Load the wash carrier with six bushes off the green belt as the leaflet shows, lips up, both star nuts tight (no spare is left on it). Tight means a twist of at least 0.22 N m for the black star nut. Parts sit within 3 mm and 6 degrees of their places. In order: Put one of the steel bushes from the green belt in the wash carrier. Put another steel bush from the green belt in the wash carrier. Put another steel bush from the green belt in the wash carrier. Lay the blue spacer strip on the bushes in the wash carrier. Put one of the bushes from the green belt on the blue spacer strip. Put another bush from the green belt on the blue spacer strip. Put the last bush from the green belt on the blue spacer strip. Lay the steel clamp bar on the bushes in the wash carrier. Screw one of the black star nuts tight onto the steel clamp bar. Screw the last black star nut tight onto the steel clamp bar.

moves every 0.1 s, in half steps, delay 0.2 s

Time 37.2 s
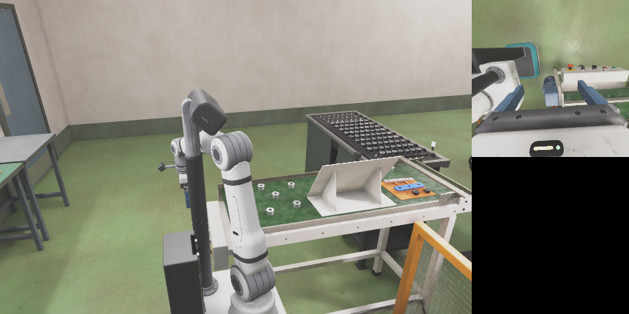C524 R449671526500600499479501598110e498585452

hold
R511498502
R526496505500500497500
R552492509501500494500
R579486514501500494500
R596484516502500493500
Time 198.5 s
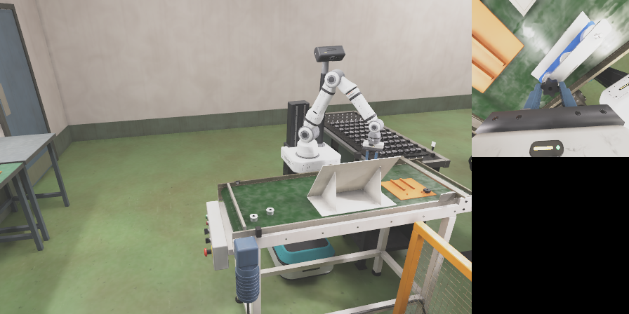C524 R702711687499600501416499554035e649589730

R500500500500610500500
R500500500500610500500
R500500500500610500500
R500500500500610500500
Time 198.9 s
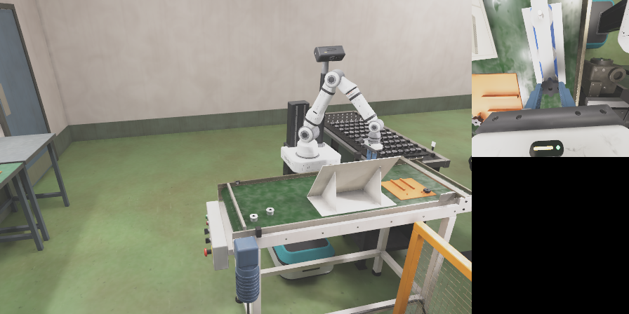C524 R702711687499600500484499599033e649589730

R500500500500610500500
R500500500501612502500
R500500500501612502500
R500500500500610500500
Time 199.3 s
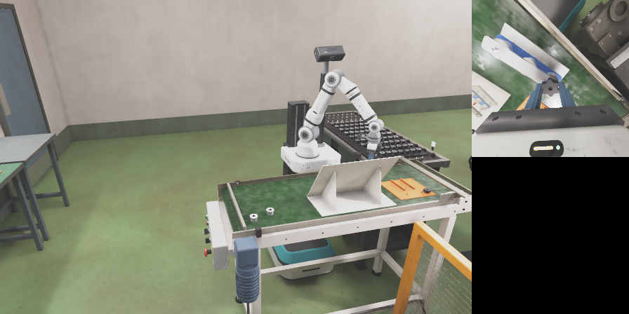C524 R702711687499600500562500578033e649590730

R500500500500610500500
R500500500500610500500
R500500500500610500500
R500500500500610500500
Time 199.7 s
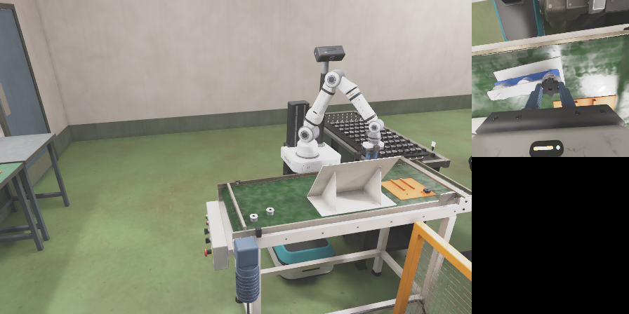C524 R702711687499600501600501506033e649590729

R500500500500612500500
R500500500500612500500
R500500500500610500500
R500500500500610500500
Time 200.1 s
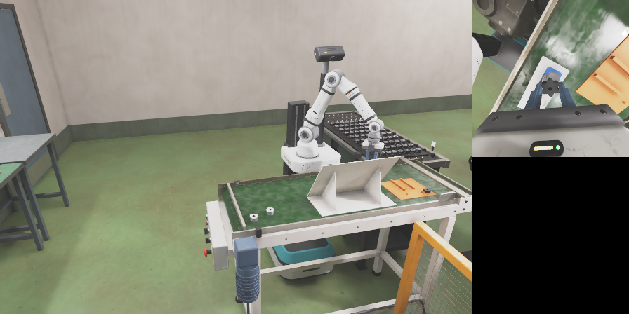C524 R702711687500600501571501430033e649590729

R500500500500610500500
R500500500500610500500
R500500500501604502500
R500500500501564502500
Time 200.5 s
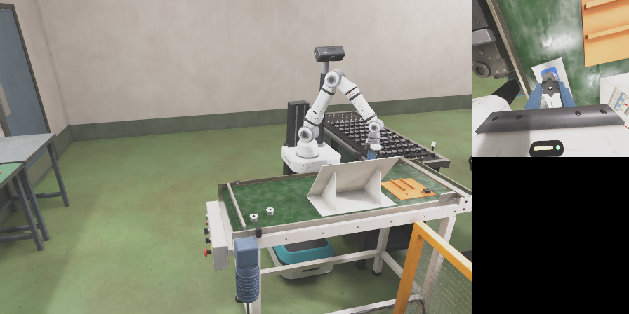C524 R702712687500600500496500400033e649590730

R500500500500522500500
hold
hold
R500500500500476500514
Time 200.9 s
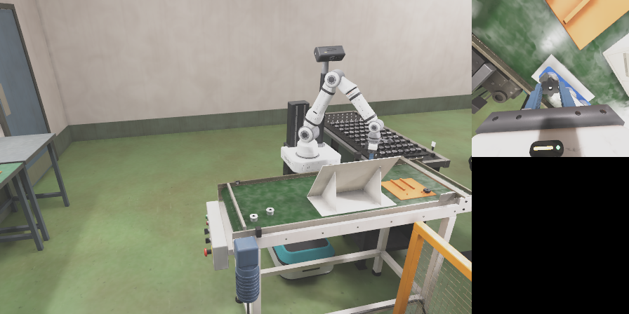C524 R702712687500600501458500409033e649590729

R500500500500448500512
R500500500500420500500
R500500500500400500500
R500500500500392500500
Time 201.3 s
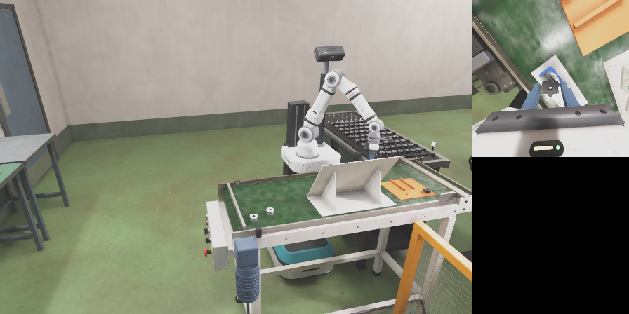C524 R702712687499600501484500401044e649590729

R500500500500390500500
R500498500500390500500
R500498500500390500500
R500500500500390500500
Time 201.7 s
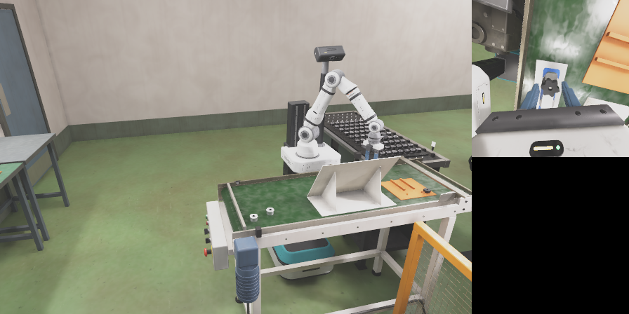C524 R702712687499600500561501420045e649590729

R500500500500390500500
R498500501501390502500
R498500501501388502500
R500500500500388500500
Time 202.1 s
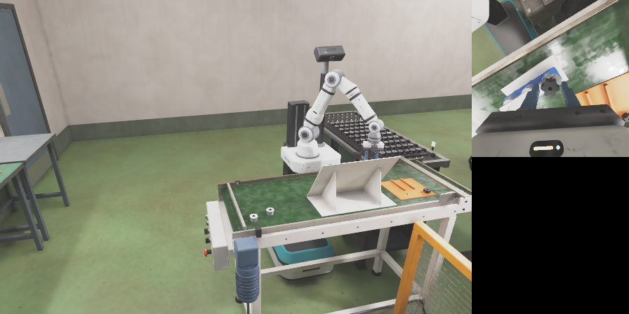C524 R702712687499600500600501491045e649590730

R500500500502390499500
R500498500500390500500
R500500500500390500500
R500500500500390500500
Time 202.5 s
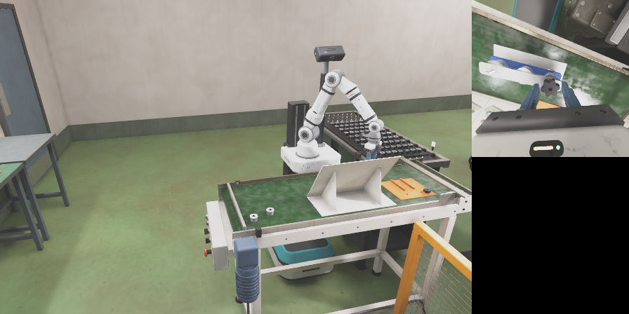C524 R702712687499600501573500568045e649590729

R500500500500390500500
R500500500500390500500
R500500500500390500500
R500500500500390500500
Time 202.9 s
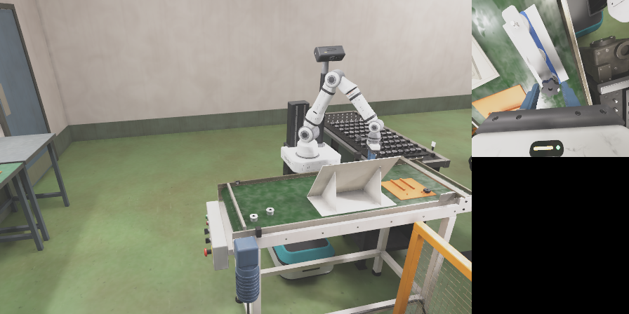C524 R702712687499600500498500600045e649590729

R500498500500390500500
R500498500500390500500
R500500500500390500500
R500500500500390500500
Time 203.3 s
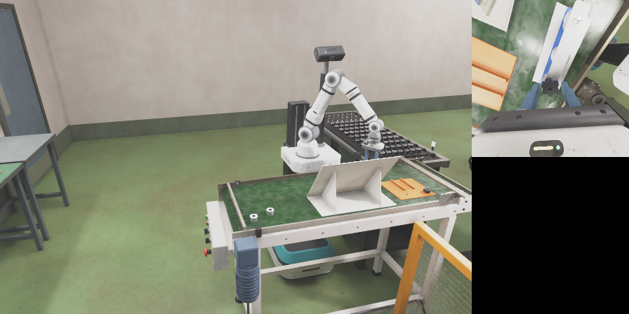C524 R702711687499600500425499566045e649590730

R500500500500396500500
R500500500500436500500
R500500500500478500500
hold
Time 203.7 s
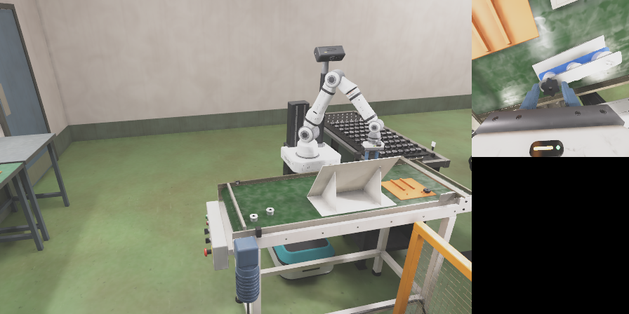C524 R702712687499600500400499495045e649590730

R500498500500500500475
hold
R500500500
hold
